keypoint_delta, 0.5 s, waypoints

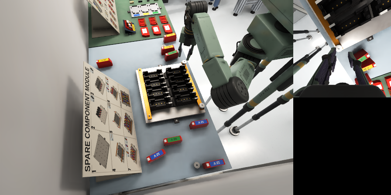R 194 634 623, -1 100 0, -95 -1 30, 35. Base. Camera 1596, -1 87 49, 100 2 0

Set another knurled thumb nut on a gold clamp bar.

R411496649502500525498500475 B500500500
